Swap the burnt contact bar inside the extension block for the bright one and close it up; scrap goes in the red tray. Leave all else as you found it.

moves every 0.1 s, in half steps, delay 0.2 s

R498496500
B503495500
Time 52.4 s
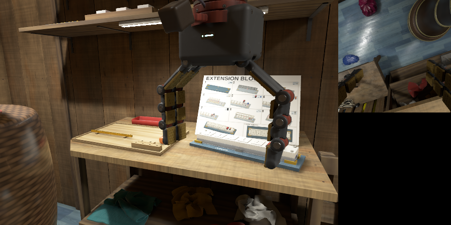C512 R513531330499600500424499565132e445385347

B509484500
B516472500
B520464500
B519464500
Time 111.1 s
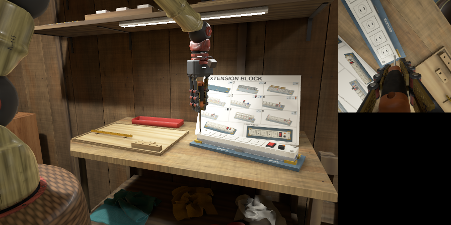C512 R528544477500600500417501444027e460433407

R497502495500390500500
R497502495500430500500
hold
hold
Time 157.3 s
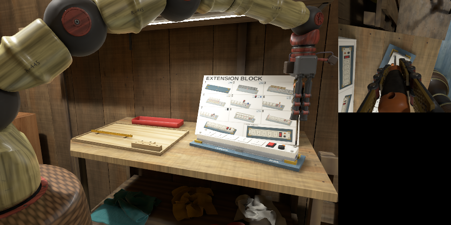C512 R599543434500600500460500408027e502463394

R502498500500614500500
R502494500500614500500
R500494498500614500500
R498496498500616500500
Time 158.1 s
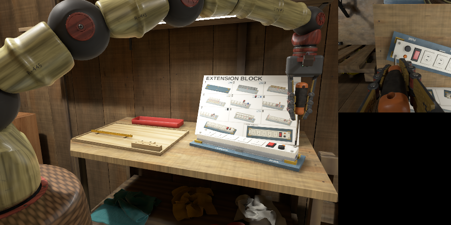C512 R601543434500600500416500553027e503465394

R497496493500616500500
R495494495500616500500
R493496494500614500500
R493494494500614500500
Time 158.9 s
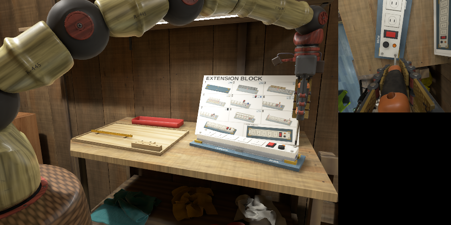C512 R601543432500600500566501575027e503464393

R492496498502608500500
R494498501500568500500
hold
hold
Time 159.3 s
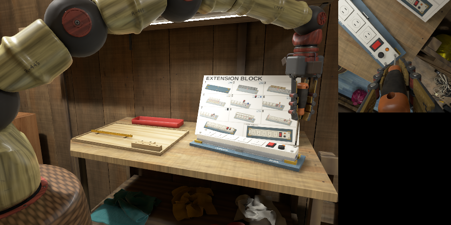C512 R600543432499600500599501513027e502463393

R496494499500500498500
hold
hold
hold
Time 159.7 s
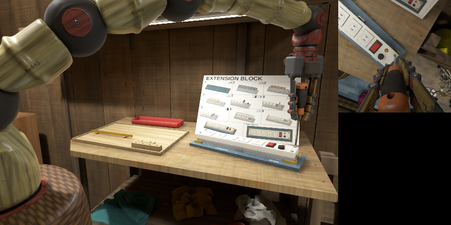C512 R600543432500600500599500511027e502463393

hold
R494496499
R492494500
R494494501
hold
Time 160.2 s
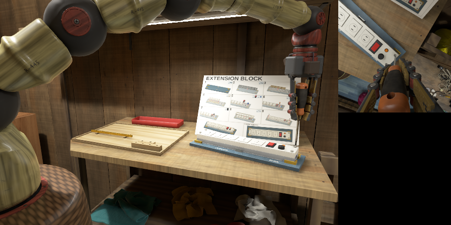C512 R600543432500600500599500512027e502462393

hold
R496504499
R496512499500494500500
R498508500500452500500
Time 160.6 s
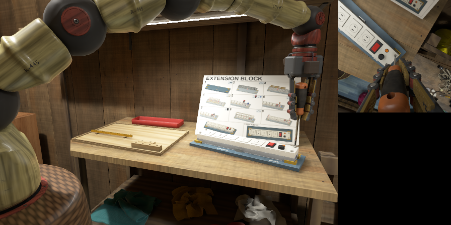C512 R600543432500600500599500512027e502462393

R500500500500408500500
R500500500500388500500
R500500500500384500500
R500500502500384500500
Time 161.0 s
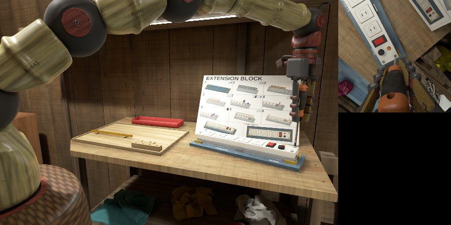C512 R600545432500600500578500563027e503464393

R499500504500384500500
R499500504500384500500
R497500503500384500500
R495500505500384500500
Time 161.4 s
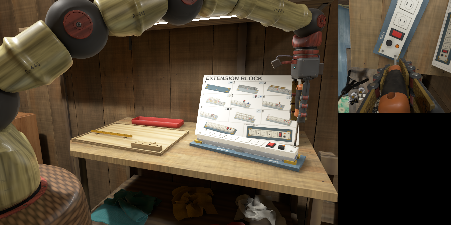C512 R601545433500600500502500600027e503465394

R495500505500384500500
R493500505498384500500
R493500505498384500500
R491500502500384500500
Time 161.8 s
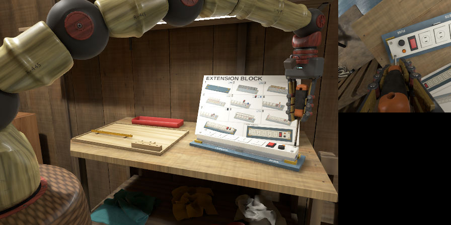C512 R601545434500600500432500574027e503465394

R491500502500384502500
R489500502498384500500
R489500502498384500500
R490500498498384500500
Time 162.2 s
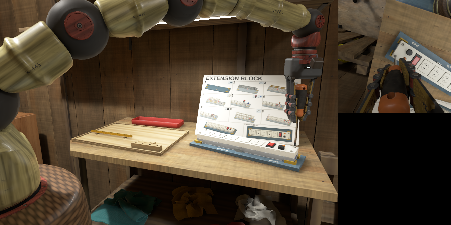C512 R601545435500600501400500496027e503465394

R490500498500384500500
R491500496500384500500
R491500496498384500500
R493500496498384500500
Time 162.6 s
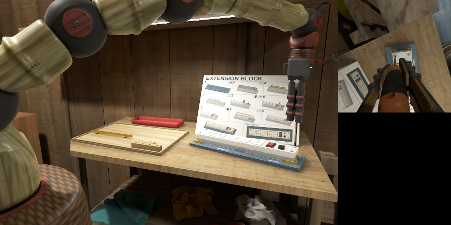C512 R599545435500600501448501415027e502463394

R493498494498392500500
R495492497500436500500
R494484499500490500500
R496482501500550500500
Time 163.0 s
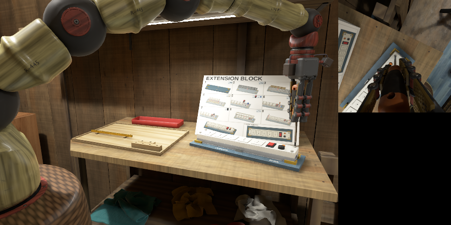C512 R599545434500600500516500401027e502463394

R497486503500594500500
R499494504500612500500
R502496502500614500500
R502496502500614500500
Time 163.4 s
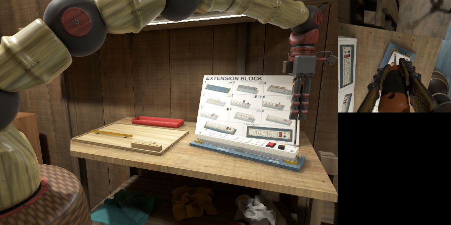C512 R599543435499600500460500408027e502463394

R500496500500614498500
R500496500500614498500
R500494498500614500500
R501494496500614500500
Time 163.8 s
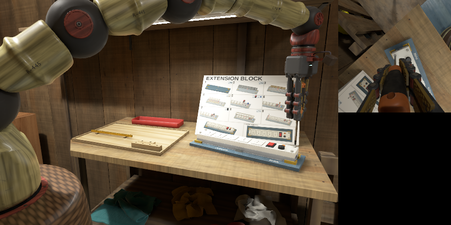C512 R600543435500600500404500471027e502464394

R501498496500616500500
R499498496500616500500
R497496495500614500500
R497494493500614500500
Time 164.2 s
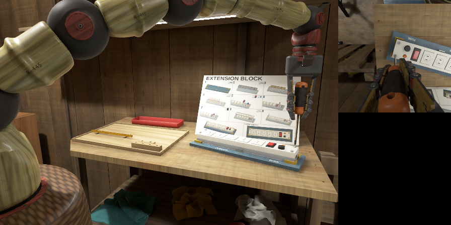C512 R601543434500600500416500554027e503465394

R495494493502616500500
R495496493502616500500
R495496493500614500500
R493496494500614500500
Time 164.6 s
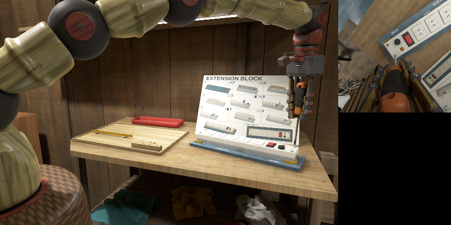C512 R601543433500600500486500599027e503465394

R491496496500616498500
R491494496500616498500
R490494498500614500500
R492496498500614500500
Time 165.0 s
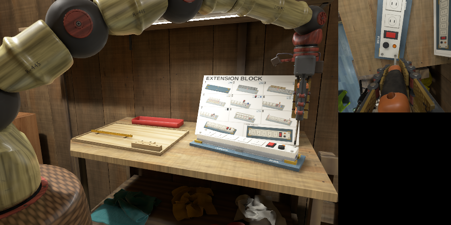C512 R601543432500600500558500582027e503464393

R492498498500608500500
R492496498500568500500
hold
hold
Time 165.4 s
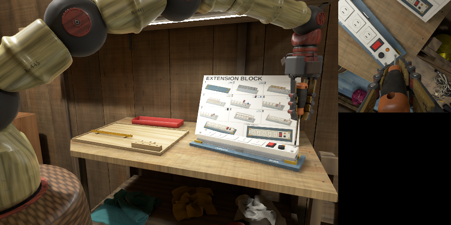C512 R600543432500600499599501513027e502462393

hold
R498504502
R498510502500494498500
R498508500500454500500
R500500498500408500500
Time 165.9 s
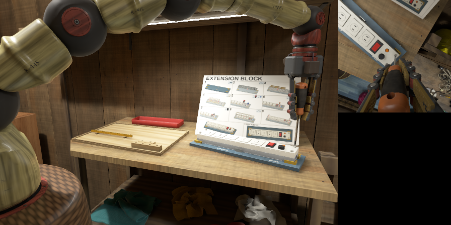C512 R600544432500600499599500512027e502463393

R502500500500388500500
R502500500500384500500
R500500502500384500500
R499500504500384500500
